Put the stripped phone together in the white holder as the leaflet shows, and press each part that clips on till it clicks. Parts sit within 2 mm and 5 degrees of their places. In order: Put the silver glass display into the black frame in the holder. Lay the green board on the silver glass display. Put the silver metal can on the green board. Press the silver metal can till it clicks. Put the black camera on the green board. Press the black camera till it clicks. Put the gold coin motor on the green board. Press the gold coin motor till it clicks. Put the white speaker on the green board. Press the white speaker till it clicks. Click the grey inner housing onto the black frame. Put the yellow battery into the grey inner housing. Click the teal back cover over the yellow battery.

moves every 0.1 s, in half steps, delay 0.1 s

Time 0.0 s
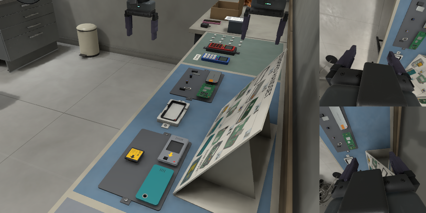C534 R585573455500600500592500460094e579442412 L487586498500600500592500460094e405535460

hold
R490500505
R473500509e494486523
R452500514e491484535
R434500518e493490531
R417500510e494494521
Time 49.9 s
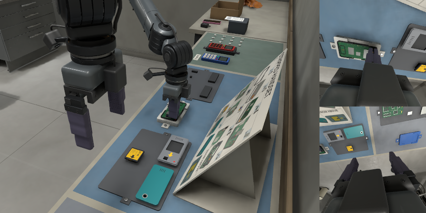C534 R478573341500600500462500408094e446439316 L516629426500600500461500408003e478538500

L500508500
L500508500
L499510502
L499514502
hold
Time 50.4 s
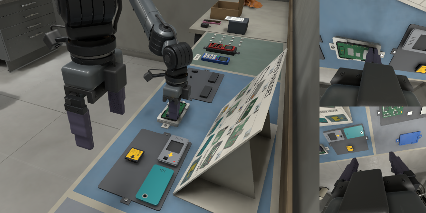C534 R478573341500600500462500408094e447439316 L516630426500600500461500408003e478537499

hold
L501492504
L504474512499500497519
L513462539499496497500
L523462566500494500500
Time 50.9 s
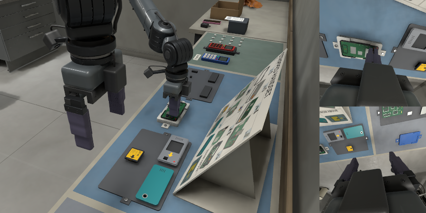C534 R478573341500600500462500408094e446440316 L517626428500600500461500408003e477538501

L530472588500492500500
L534484593500490500500
L535496598500492500500
L535500596500492500500
L535506596500490500500
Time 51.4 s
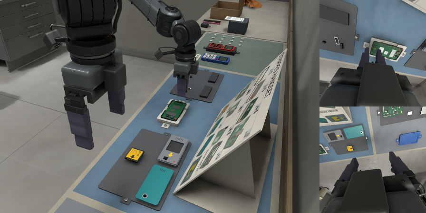C534 R478573341500600500462500408094e446439316 L526621453500600500468500405022e470538517

L534510593500490500500
L533516591502492501500
L529522583502492501500
L522526561501494498500
L513526539501496498500
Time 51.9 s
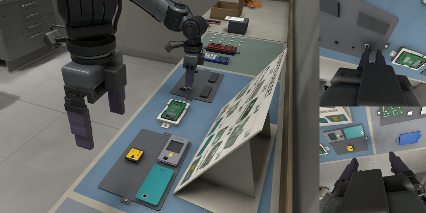C534 R478573341500600500462500408094e446439316 L535625477500600500476500403022e463537521

L506516519
hold
hold
L500512500
L500522500
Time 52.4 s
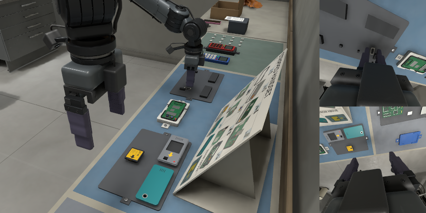C534 R478573341500600500462500408094e446439316 L536628480500600500477500403022e463537521

L501522498
L501518498
L502512501
L500508500
hold
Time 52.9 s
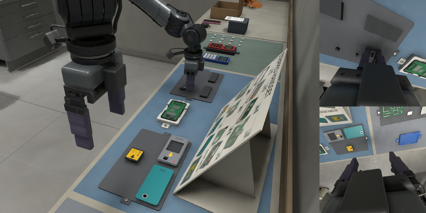C534 R478573341500600500462500408094e446439316 L536633480500600500477500403022e465537520

hold
L500500500500500500487
hold
hold
hold
hold
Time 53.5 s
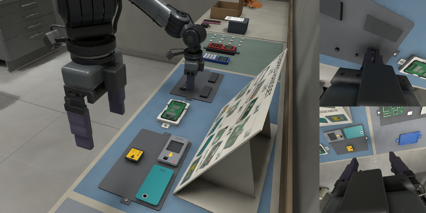C534 R478573341500600500462500408094e446439316 L536633480500600500477500403011e466537520

hold
L498480499
L496460492500502500500
L489450466500506500500
L480450437500510500500
L471464417500512500500
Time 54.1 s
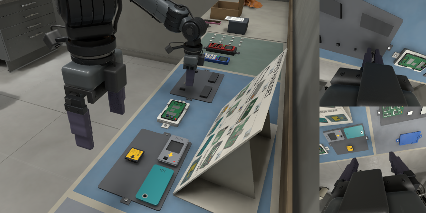C534 R478573341500600500462500408094e446439316 L534625475501600500474500403011e463537522

L466482407499514502500
L467498405499514502500
L469510410500512500500
L477520434500510500500
L485524460500508500500
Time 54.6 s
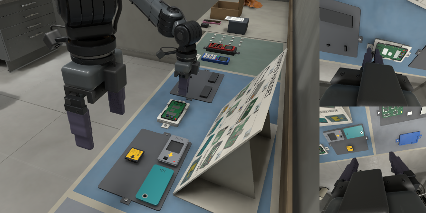C534 R478573341500600500462500408094e447439316 L526623451500600500463500407011e470538518

L494516483
L498506495
hold
hold
L500508500
L500518500
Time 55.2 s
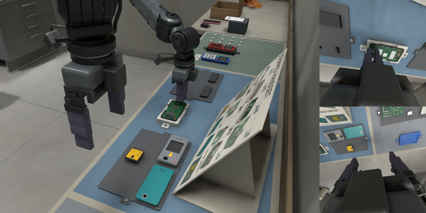C534 R478573341500600500462500408094e446439316 L524625447500600500461500408011e472538514

L501518498
L500512500
L500510500
L500508500
L500504500
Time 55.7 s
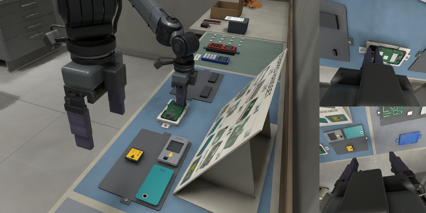C534 R478573341500600500462500408094e446439316 L524629447500600500461500408011e473538513

L500502500
hold
hold
L500502500500500500506
hold
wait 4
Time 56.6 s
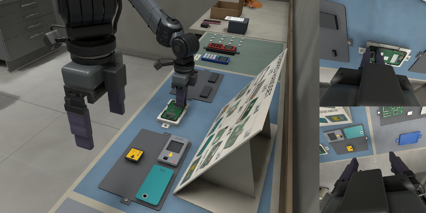C534 R478573341500600500462500408094e446439316 L524630447500600500461500408017e473539512

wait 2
L490494503
L483488506500500500489
L487492506
L497496501
hold
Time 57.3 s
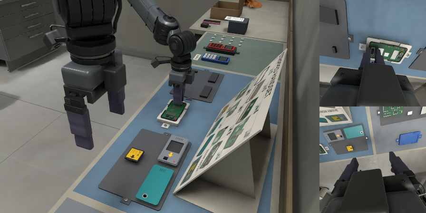C534 R478573341500600500462500408094e446439316 L522628448500600500461500408017e471538515

hold
hold
L500502500
L500504500
L500506500
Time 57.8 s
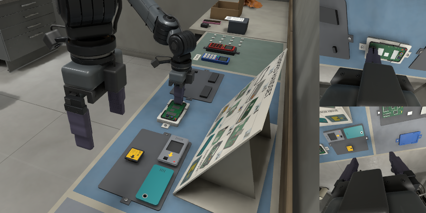C534 R478573341500600500462500408094e446439316 L522628448500600500461500408002e471538515

L500508500
L499510502
L499512502
L499516502
L499520504
L499524504
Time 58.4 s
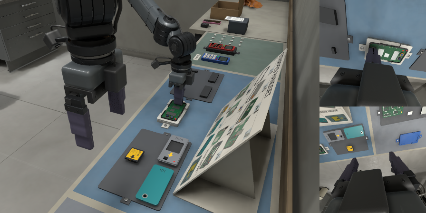C534 R478573341500600500462500408094e447439316 L522630448500600500461500408002e472538514

hold
L499524504
hold
hold
L499502504
L499480508500500500540
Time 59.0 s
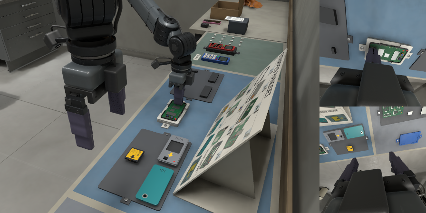C534 R478573341500600500462500408094e447440316 L522630448500600500461500408002e472538514

L506450530500500500540
L516434557498500499540
L520442580500500500540
L521456593500500500540
L526466599500500500540
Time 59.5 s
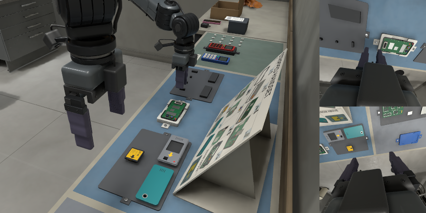C534 R478573341500600500462500408094e446439316 L525617462500600500461500408032e465537523

L526472603500500500540
L525478601500500500540
L523484594502500501534
L519488575
L517490553
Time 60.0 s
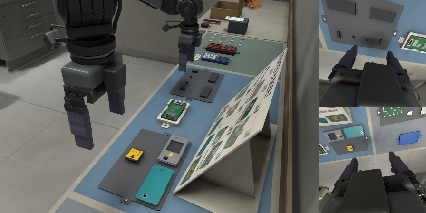C534 R478573341500600500462500408094e446439316 L531611486499600500460499408088e452534524

L507496528
hold
hold
hold
hold
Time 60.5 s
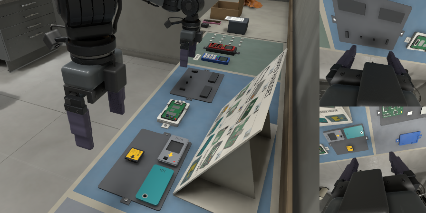C534 R478573341500600500462500408094e446439316 L533609494500600500460500408094e450534522

R501500498
R500500494499498497500
R503498486497496497500
R503496480495496496500e474506495
R505496474494494494500
R503496469495492492500
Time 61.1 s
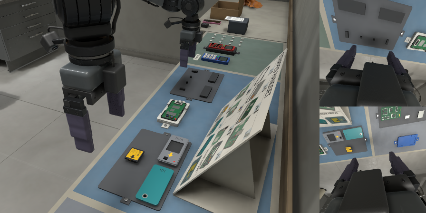C534 R478572338502600498464499407094e443440316 L533609494500600500460500408094e450534522

R505494463493490491500e453506494
R502494458488490491500e447514493
R500496453486488491500e446516495
R499496451486486491500e439520497
R497496450486486493500e434524499
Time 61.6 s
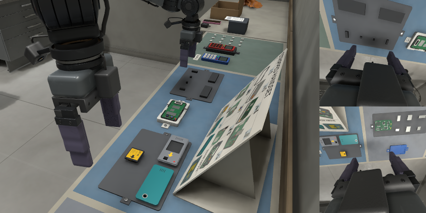C534 R479571328511599490473493404094e431442314 L533609494500600500460500408094e450534522

R492500452485486495500e431530503
R488502451483486494500e423542506
R486504450481486495500e424546511
R483510453481486499500e428554516
R480514456482488502500e430560521
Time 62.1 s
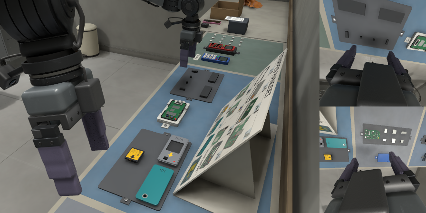C534 R477571314519596477485480403094e411452315 L533609494500600500460500408094e450534522

R474522461482490504500e431566526
R473528469483490505500e439574533
R475536480486490508500e446582538
R472544490489490513500e455588543
R478548503491488514500e466590547
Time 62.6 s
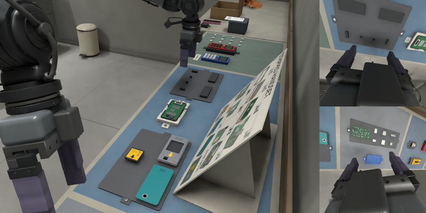C534 R470578304518592465497465406094e393471323 L533609494500600500460500408094e450534522

R484554515495488515500e475594552
R489560530498486516500e485598558
R499560544502482518500e497596561
R509562557504480518500e507594562
R520560567506478517500e518590566
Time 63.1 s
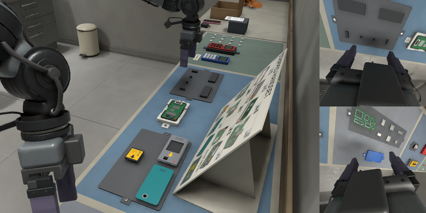C534 R466593310509593464515463408094e388497338 L533609494500600500460500408094e450534522

R531556579509476516500e528586568
R541552587512472515500e537580569
R547546592513470516500e544574567
R556538597514468514500e550566567
R562530599515468512500e554558567
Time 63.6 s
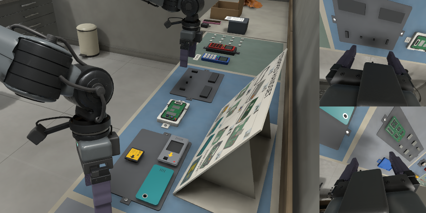C534 R475608332501597474542476413094e396520357 L533609494500600500460500408094e450534522

R564522600514466509500e555550565
R566514599514466507500e557542561
R567506597513466505500e558536557 L500500500
R566500592513468505500e557528555
R561496584511470504500e554522551
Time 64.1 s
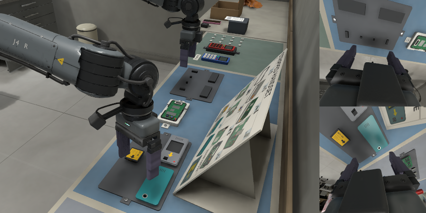C534 R491613357499599486567490427094e412533374 L533609494500600500460500408094e450534522

R559490579510470502500e549516546
R552488572508472501500e545514540
R547486564508476501500e540510536
R540486553506478500500e535506532
R531488543506482500500
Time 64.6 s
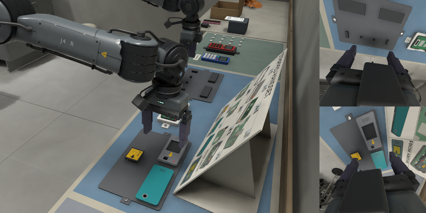C534 R509611380499600496586499450094e426538386 L533609494500600500460500408094e450534522

R524490534504486499500
R517492523503492499500
R510494512503494499500
R504498506
R502500501500500500500
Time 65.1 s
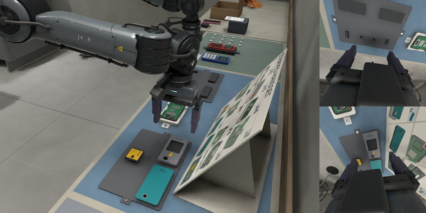C534 R515608389500600500592500460094e431538391 L533609494500600500460500408094e450534522

R500500500
hold
R500502500500500500478
R500516500
R500532500
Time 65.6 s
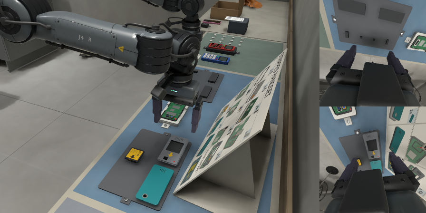C534 R515609389500600500592500461094e431538391 L533609494500600500460500408094e450534522

R498552499
R498566499
R499560497500502500500
R500544500
R500524500500500500500
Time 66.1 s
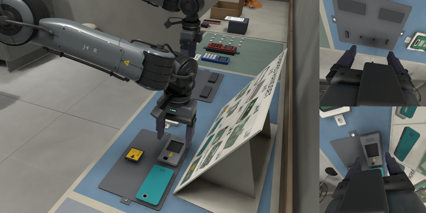C534 R515623389500600500592500460072e434537381 L533609494500600500460500408094e450534522

hold
R500500500
hold
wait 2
R501510503
R501520504
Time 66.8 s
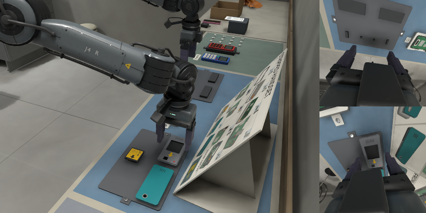C534 R515625389500600500592500460072e435537380 L533609494500600500460500408094e450534522

R501522503
R500520500
R500514500
R500508500
hold
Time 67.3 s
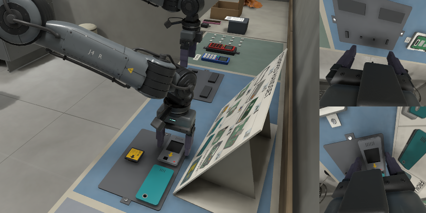C534 R515630389500600500592500460072e437536379 L533609494500600500460500408094e450534522

hold
R502500501500500500479
hold
hold
hold
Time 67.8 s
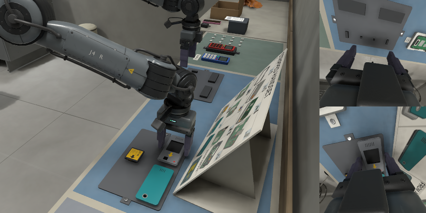C534 R515631389500600500592500460061e437536379 L533609494500600500460500408094e450534522

hold
hold
R500500500500500500491
hold
hold
R501480504
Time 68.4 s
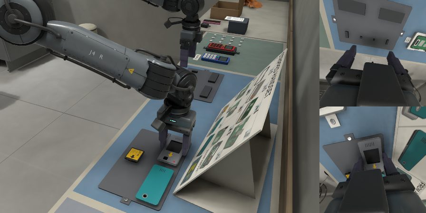C534 R515631389500600500592500460057e437536379 L533609494500600500460500408094e450534522

R501460515
R501456545
R502460575
R506472596
R505484602
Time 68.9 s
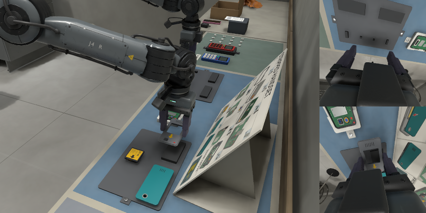C534 R515621402500600500592500460057e434537384 L533609494500600500460500408094e450534522

R505494604
R506500606
R507508605
R506516594
R503524569
